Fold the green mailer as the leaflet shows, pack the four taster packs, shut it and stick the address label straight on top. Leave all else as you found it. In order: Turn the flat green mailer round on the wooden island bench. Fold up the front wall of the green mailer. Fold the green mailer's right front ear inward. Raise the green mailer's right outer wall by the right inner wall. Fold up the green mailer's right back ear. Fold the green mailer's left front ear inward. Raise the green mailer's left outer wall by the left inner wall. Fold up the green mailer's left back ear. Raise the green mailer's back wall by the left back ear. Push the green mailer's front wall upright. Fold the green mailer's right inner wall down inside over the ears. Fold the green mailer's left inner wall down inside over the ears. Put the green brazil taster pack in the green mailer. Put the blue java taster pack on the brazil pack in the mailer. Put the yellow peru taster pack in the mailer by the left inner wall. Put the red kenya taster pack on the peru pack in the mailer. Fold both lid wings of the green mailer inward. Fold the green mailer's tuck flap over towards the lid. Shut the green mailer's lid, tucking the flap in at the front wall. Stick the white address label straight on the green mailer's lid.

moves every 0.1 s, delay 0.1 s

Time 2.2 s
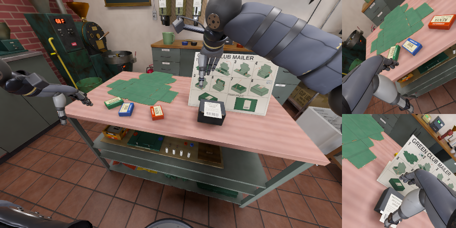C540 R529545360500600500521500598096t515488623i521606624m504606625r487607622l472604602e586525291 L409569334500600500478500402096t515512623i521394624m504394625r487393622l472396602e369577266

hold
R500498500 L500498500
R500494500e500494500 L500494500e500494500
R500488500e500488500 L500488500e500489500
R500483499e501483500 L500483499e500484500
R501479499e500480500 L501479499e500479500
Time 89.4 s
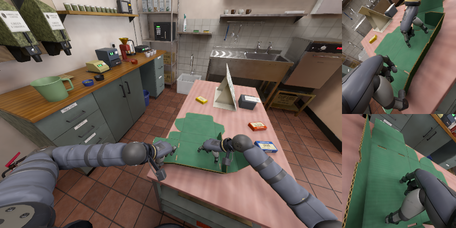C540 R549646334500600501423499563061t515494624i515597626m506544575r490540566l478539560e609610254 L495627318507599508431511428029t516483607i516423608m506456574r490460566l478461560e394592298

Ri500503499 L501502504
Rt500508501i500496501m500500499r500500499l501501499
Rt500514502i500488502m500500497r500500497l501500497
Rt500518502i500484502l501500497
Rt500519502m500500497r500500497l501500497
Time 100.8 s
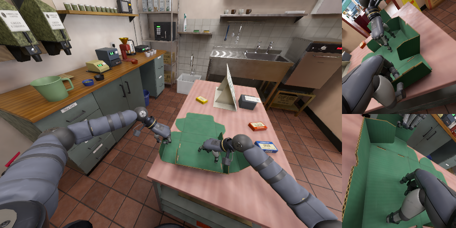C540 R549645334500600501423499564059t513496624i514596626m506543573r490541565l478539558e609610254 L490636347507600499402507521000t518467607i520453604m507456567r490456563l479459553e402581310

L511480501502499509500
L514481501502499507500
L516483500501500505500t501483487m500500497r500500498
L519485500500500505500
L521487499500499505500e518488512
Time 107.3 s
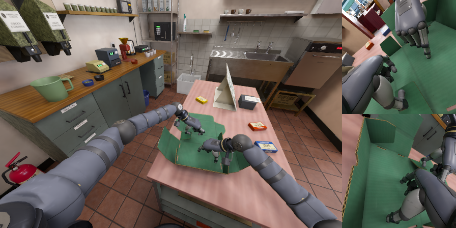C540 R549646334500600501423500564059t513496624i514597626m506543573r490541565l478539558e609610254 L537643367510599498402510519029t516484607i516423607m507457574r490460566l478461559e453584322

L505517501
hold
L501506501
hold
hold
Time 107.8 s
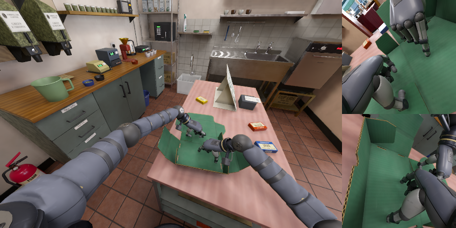C540 R549646335501600501423500564059t513496624i513596626m506543573r490541565l478539558e609610254 L538647368510599499402510519030t516484607i516423607m507457574r490460566l478461559e458586321

L500505501
L498496502
L495485503
L491475504
L487471504
L484470505t500499500e478484507
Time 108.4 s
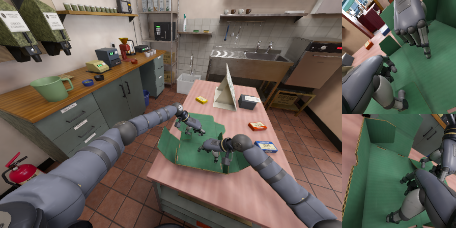C540 R549646334500600501423500564059t513496624i514597626m506543573r490541565l478539558e609610254 L536641368510599499402510519030t516484607i516423607m507457574r490460566l478461559e453584322

L482471506
L482475506
L485480504
L491490503
hold
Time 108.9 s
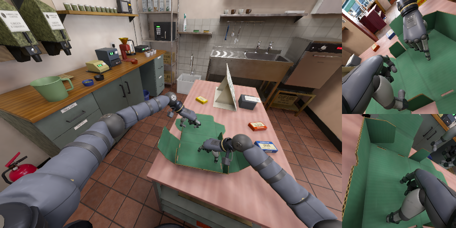C540 R549646334500600501423500564059t513496624i514596626m506543573r490541565l478539558e609610254 L527626369510599499402510519029t516483607i516423607m507457574r490460566l478461559e442577325

L501501502
hold
hold
L490498506498500503500t501499500i500501501
L481498510497500507500t501494499i501510500
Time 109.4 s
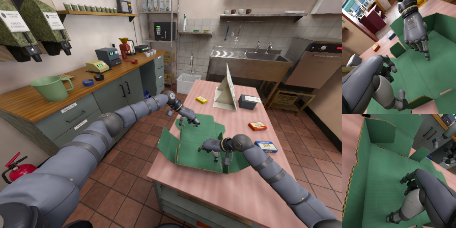C540 R549646334500600501423500564059t513496624i514596626m506543573r490541565l478539558e609610254 L526625369510599498402510519029t516483607i516423607m507457574r490460566l478461559e441577325

L478512511496500508500i500505500
L481528509497501507500i500505500
L489535506498501505500t500498500i500503500
L497533503499500502500
L500521501t500503500
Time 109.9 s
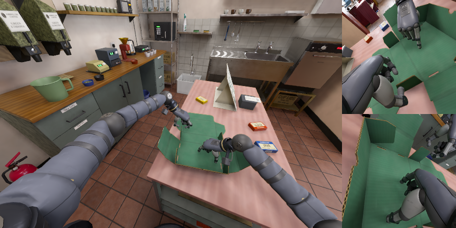C540 R549646334500600501423499564059t513496624i514596626m506543573r490541565l478539558e609610254 L516633373499600493402500520019t517477606i517431608m507457574r490460566l478461559e444578325

Lt500496499i501506498m500500499r500500499l501500499
Lt501497500i500501500m500500501r500499500l501500500
Lt501496499i501504499m499500500r500500499
Lt500499501i500502501m500500501r500500501
Lt500496501i500504501
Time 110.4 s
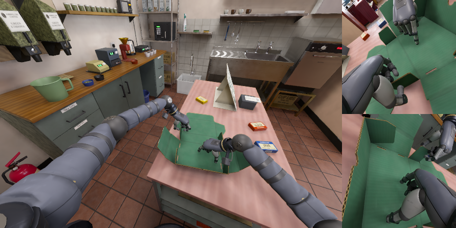C540 R549646334500600501423499564059t513496624i514596626m506543573r490541565l478539558e609610254 L516638373499600493402500519014t517474606i518435607m506457574r490460566l479461559e445580324

Li500504501
Lt501496500i501505500
Lt501496500i501505500
Lt500496500i500505500
Lt500496500i501505500
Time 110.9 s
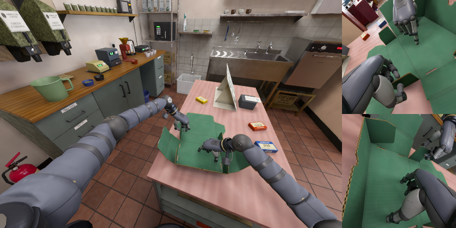C540 R549646334500600501423500564059t513496624i514596626m506543573r490541565l478539558e609610254 L516638373499600493402500519005t518469607i519442608m507457574r490460566l479461559e445580324

Lt500497500i501505500
Lt500499498i500502498r500500499
Lt501491494i501508494m500500497r500500497l500500498
Lt502483489i503514489l500500497
Lt503480487i504515488m500500497r500500497
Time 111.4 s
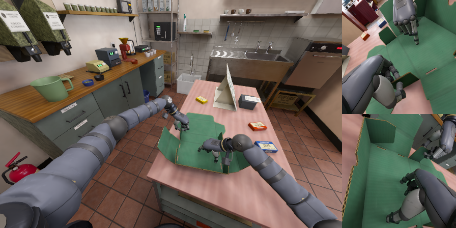C540 R549646334500600501423499564059t513496624i514596626m506543573r490541565l478539558e609610254 L516638373499600493402500520000t518465606i519449606m507456574r490460565l479461559e445580324

L501501502i503514490m500500497r500500497l501499497
Lt503479487i504517489m500500497r500500497
Lm500500497r500500497l501499498
Lt503479486i504517488m500500497r500500497l500500498
Lm500500497l500500498
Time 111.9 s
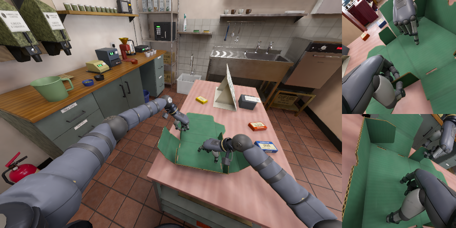C540 R549646335500600501423500564059t513496624i514597626m506543573r490541565l478539558e609610254 L516638373499600493402500520000t518464606i520450606m507455571r490460561l479460554e445580324

Lt503478485m500500497r500499497l500500498
hold
Lm500500497l500499499
hold
Li504517487m500500497r499499499l500499499
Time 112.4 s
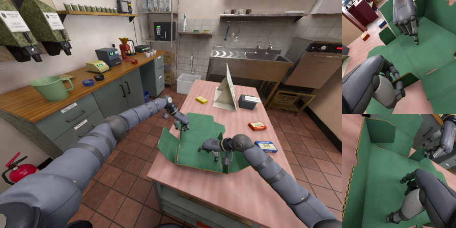C540 R549646335500600501423500564059t513496624i514597626m506543573r490541565l478539558e609610254 L516638373499600493402500520000t518464606i520450606m507454567r490459557l479459552e445580324

hold
L500502501501499501500e496496502
L500499495505496501500m500501498r500498499
L501495487510493501500
L501495481512490501500
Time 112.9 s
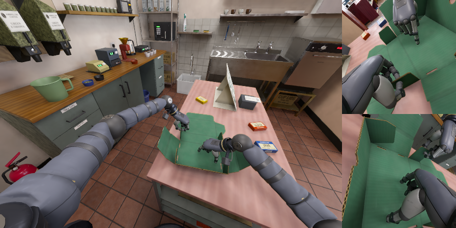C540 R549646334500600501423500564059t514496624i514597626m506543573r490541565l478539558e609610254 L516637372498600497401499517000t518464607i520450606m507454564r490458556l478458551e441579324

L503496478513488502500
L505498477513487502500
L506501477512487502500i505517485
L506505477511487503500
L505509476512487504500
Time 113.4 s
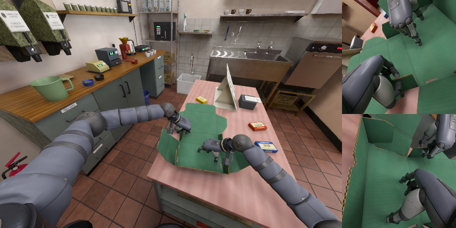C540 R549646334500600501422499563059t513496624i516596626m506543573r490541565l478539558e609610254 L517635363492598521400493495000t515464607i519450607m507454562r490457556l478458551e425574323

L504514476512488504500
L503517478512490505500
L500520481512493505500
L499522484511496505500
L498521491
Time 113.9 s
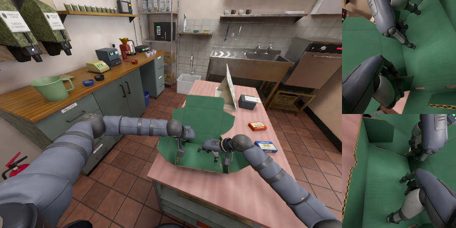C540 R549646334500600501423499563059t513496624i516597626m506543573r490541565l478539558e609610254 L518637354480589541404490474000t516463606i519450607m507454561r490457556l478458551e426577323

L499517499
L498515503500500501500
L498517503
hold
hold
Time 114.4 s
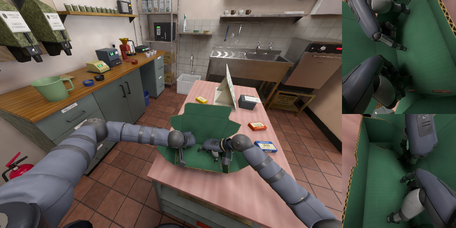C540 R549646335501600501423500563059t512497624i515598626m506543573r490541565l478539558e609610255 L518642350477585547405490472000t518464606i519450607m507454561r490457556l478458551e428581322

hold
R501501500498499499500
R500486500498498500500
R500467498502498504500
R501456493506499508500t500499500i500501500m500500501r500499501l500500501 L497511503i504517487
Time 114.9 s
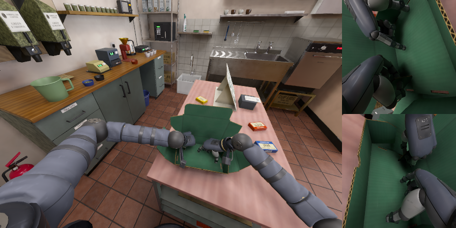C540 R548643333501600500422501562059t515496625i515598626m506543573r490541565l478539558e609609255 L518642350477585547405490472000t518464606i520450606m507454560r490457556l478458551e427581321

R501456487508499511500i500501500
R502461482509499513500r500500501
R499474471507500510500
R495487459504500506500
R493499455
